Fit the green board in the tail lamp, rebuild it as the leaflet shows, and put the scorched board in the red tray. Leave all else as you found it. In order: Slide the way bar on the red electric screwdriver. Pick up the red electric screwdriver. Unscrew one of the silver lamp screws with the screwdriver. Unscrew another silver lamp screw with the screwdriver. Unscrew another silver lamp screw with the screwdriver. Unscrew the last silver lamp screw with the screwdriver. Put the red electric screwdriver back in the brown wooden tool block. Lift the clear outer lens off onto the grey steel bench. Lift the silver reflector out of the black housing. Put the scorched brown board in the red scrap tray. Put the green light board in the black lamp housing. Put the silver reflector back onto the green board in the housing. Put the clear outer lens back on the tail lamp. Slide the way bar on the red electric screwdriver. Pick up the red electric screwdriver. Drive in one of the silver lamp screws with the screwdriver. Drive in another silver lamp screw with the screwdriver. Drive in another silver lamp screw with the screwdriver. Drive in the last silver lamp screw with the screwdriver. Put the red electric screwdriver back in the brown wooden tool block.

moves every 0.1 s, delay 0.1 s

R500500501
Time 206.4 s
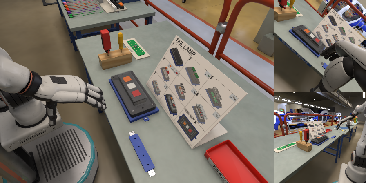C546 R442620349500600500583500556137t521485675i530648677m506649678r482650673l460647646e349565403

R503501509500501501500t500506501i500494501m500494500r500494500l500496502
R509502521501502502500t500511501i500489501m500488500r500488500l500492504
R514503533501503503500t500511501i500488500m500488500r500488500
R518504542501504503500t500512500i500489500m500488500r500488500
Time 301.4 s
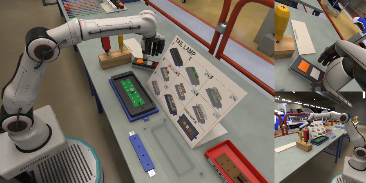C546 R512647467499600499533501594072t521520677i530613678m505613678r482613672l461617655e412581390

hold
hold
hold
R499507499501500500500
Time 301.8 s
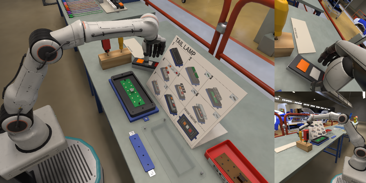C546 R513649468500600499532501595072t521520677i530613678m505613678r482613672l461617655e414583391

R499515499
R500519500501500500500
R499519500
R499517499
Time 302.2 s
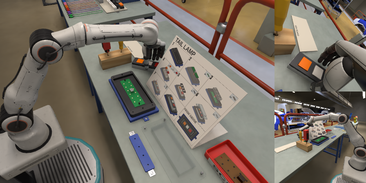C546 R513656468500600501532500595072t521520677i530613678m505613678r482613672l461617655e415583391

R499512499
R499506499
hold
hold
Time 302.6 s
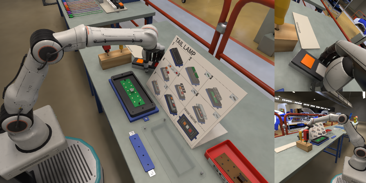C546 R513661468500600501532500595072t521520677i530613678m505613678r482613672l461617655e415584391

Rt500504500i500497500m500497500r500498500l500496500
Rt500506500i500495500m500495500r500495500l500494500
Rt500506500i500495500m500495500l500494500
Rt500505500i500495500m500495500r500495500l500494500
Rt500504500i500495500m500495500r500496500l500494500
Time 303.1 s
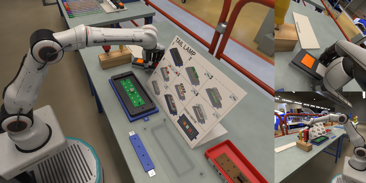C546 R513661468500600501532499595062t521525677i530608678m505608678r482609672l461610655e415584391

Rt500504500i500495500m500495500r500496500l500494500
Rt500504500i500499500m500495500r500496500l500495500
Rt500504499i500498499m500499499r500494500
Rt501512498i500494499m500498499
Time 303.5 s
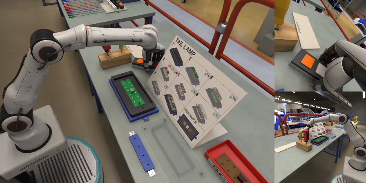C546 R513661468500600501532499595056t521528677i530605678m505604678r483604672l461603655e415584391

Rt501519496i500490498m500496498r500499500
Rt501521496m500495499r500498500
Rt501521496i500489498m500494499l500498500
hold
Rr500497499l500499500
hold
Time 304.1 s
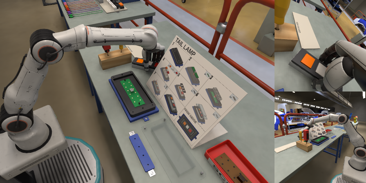C546 R513661468500600501532499595053t522529677i530604678m505603678r482602673l461601655e415583391

hold
R499498500500499500500
R499496500500498500500
R500490499
R500485499
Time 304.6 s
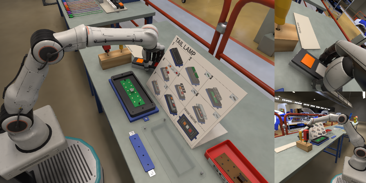C546 R513660468500600501531500595053t522529677i530604678m505603678r482602672l461601655e415584391

R499489499
R499495500
hold
hold
R498484499500502500500t499520496
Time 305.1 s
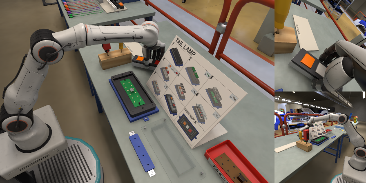C546 R513656468500600501531500595053t522529677i530604678m505603678r482602672l461601655e415584391

R496469500500505500500
R490461499500510499500
R483463496500515499500
R474468488500517500500
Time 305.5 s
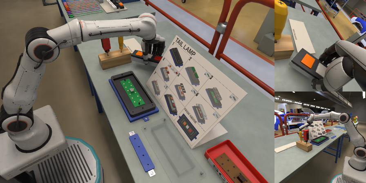C546 R511646468500600501539499592053t521529677i530604678m505603678r482602672l461601655e411580390

R467474479500517500500
R465485470500516500500
R467493464500515500500
R473499457499514500500
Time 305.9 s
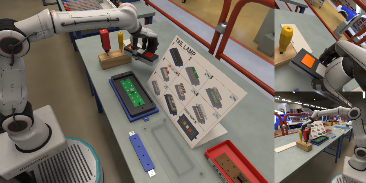C546 R499636459501600502561498579053t521529677i530604678m505603678r482602672l461601655e391570381

R480502452499513500500
R488506449499513501500
R493508448498512501500
R496510448498511501500
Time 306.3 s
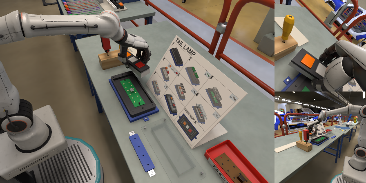C546 R490637440502600502577497564053t521529677i530604678m505603678r482602672l461601655e373565371

R497510450498511501500
R498512454499510501500
R498514462499508500500
R499517475498505500500
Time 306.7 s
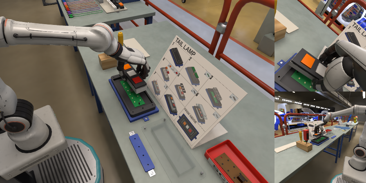C546 R489642418501600502587498550053t521529677i530604678m505603678r482602672l461601655e364565367

R500517486
R500510494
R500503498499500500500
hold
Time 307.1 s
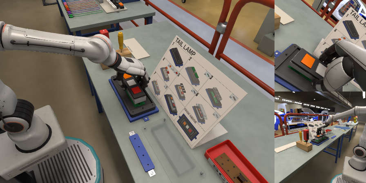C546 R488648411501600501589498546053t521529677i530604678m505603678r482602672l461601655e362565367

hold
hold
R500502500499501501500
R500504501
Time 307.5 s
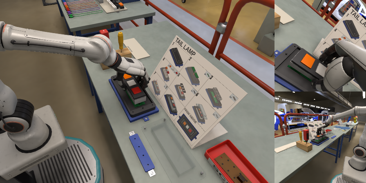C546 R488649411501600501589499546053t521529677i530604678m505603678r482602672l461601655e363565367

R500506501499501500500
R499506500
R499508499
R500508499
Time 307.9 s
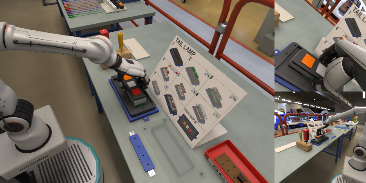C546 R488651411500600499590500545053t521529677i530603678m505603678r482602672l461601655e364565367

R500505499
hold
hold
Rt500510498i499495499m500497499r500499500
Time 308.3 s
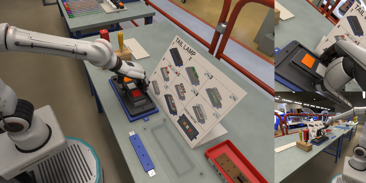C546 R489654411501600499589500545054t521529677i530604678m505603678r482603673l461601655e364565368

Rt500499500i500499500m500499500r500499500
Ri500501500m500501500r500501500l500501500
Rt500499500i500502500m500502500r500502500l500502500
R499500500t500499500i500503500m500503500r500503500l500503500
Rt500498500i500503500m500503500r500503500l500504500
Rt500492500i500508500m500508500r500509500l500512500
Rt500493500i500506500l500513500
Rr500506500l500509500
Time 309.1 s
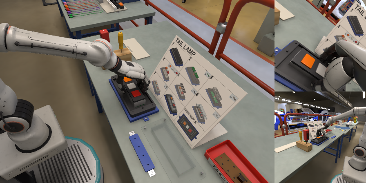C546 R488654411501600499589500545064t521524677i530609678m505609678r482608673l461608655e364565368

Rt500499500
hold
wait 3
R500492499
R500484499
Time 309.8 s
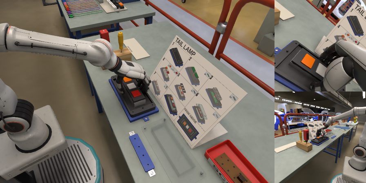C546 R488654411501600499589500545072t521520677i530613678m505613678r482614673l461617655e364565368

R500476500
R501474498t500498500i500503500m501502500r500503500l500502500
R508475485t500493500i500507500m501507500r500507500l501503500
R515478470500500501500l501503500
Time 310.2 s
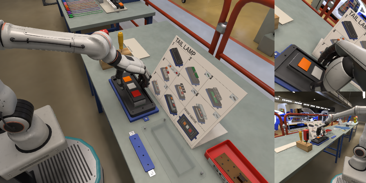C546 R489645411501600499590500545073t521519677i530613678m505614678r482614673l461617655e362565367

R521490459m500504500l500503500
R523503455l499504500
R524508452
R524508452
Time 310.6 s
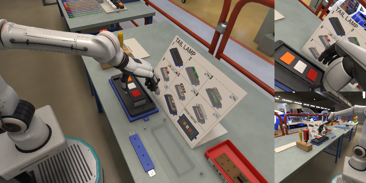C546 R497640395500600500589500545086t521513677i530620678m506620678r482620673l461622655e368565368

R524508452
R524508453
R524507453
R523507454
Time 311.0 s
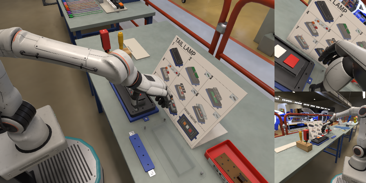C546 R508644374500600500589500545086t521513677i530620678m506620678r482620673l461624655e380566366

R523508453
R524508452
R523507454
R522507456
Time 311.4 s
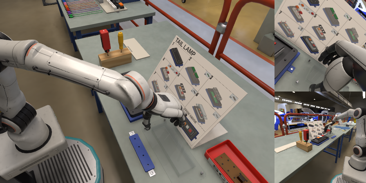C546 R520647354499600500589501545086t521513677i530620678m506620678r482620673l461624655e394570360

R518506462
R514504471
R507501485
hold
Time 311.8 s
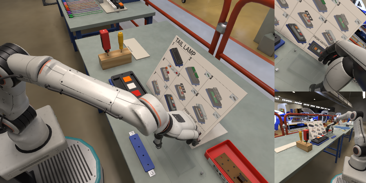C546 R528650337499600500589501545086t521513677i530620678m506620678r482620673l461624655e405576353

hold
hold
R499499501500501500500
hold
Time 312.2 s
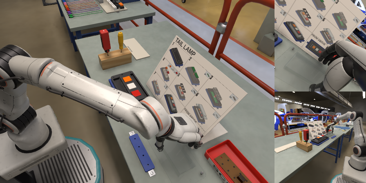C546 R529650336500600499589500545086t521513677i530620678m506620678r482620673l461624655e406576353

R499503501
R499509502
R499515502
R498517502
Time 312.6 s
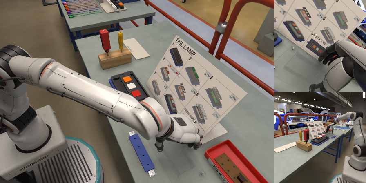C546 R529652336500600500590501544086t521513677i530620678m506620678r482620673l461624655e406576353

R498516501
R499512501
R499507500
hold
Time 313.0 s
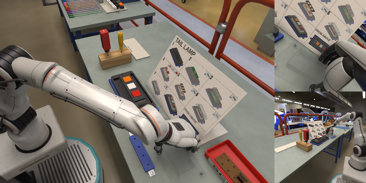C546 R529659336500600500590501544086t521513677i530620678m506620678r482620673l461624655e407577353

R499500500
hold
R499499501t500505500i500494500m500495500r500495500l500495500
hold
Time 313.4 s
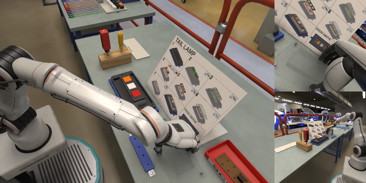C546 R529660336500600500590501544086t521513677i530620678m506620678r482620673l461624655e407577352

Rt500505500i500495500m500495500r500495500l500495500
Rt500504500i500495500m500495500r500495500l500495500
Rt500504500i500495500m500495500r500495500l500495500
Rt500504500i500495500m500495500r500495500l500495500
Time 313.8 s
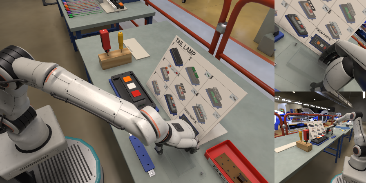C546 R529660337500600500590501544074t521518677i530613678m506614678r482614673l461617655e407577353

Rt500504500i500501500m500495500r500495500l500495500
Rt500499500m500495500r500495500l500495500
Rt500504500i500497500m500499500r500495500l500496500
Rt501513499i500492500m500498499r500499500
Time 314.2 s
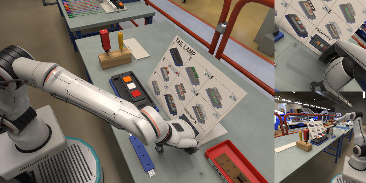C546 R529660337500600500590501544069t521520677i530611678m506609678r482608673l461610655e407577353

Rt501521497i500489499m500497498r500498500
Rt501521497m500495499
Rt501522497i499488499m500493499l500498500
Ri499488498l500497500
hold
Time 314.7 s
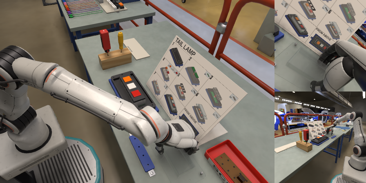C546 R529660337500600500590500544065t522523677i530609678m506608678r482608673l461607655e407577353

Rr501497499
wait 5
R498498501500499499500
R498497501
R499492500501499500500t499521496r500498500
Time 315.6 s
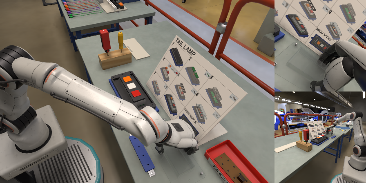C546 R529660337500600500589500545065t522522677i529608678m506608678r483607673l461605655e407576353

R500488500
R499486500500500500500
R499486501
R499490501
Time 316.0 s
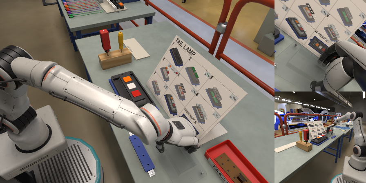C546 R529656336500600500589500545065t521522676i529608678m506608678r482608673l461605655e406576352

hold
hold
hold
hold
R498483502
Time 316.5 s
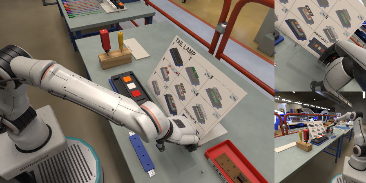C546 R529655337500600500589500545065t521522676i529608678m506608678r482608673l461605655e406576353

R496467507
R490459518
R483462530
R478474540
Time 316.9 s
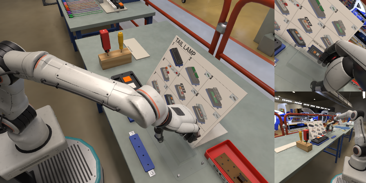C546 R526642342500600500589500545065t521522676i529608678m506608678r482608673l461605655e403574355

R475488546
R474496549
R474497550
R474498549
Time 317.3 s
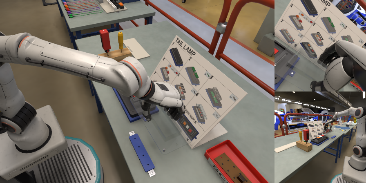C546 R515637362500600500589500545065t521522676i529608678m506608678r482608673l461605655e389568363

R474498549
R473498549
R473498549
R474499548
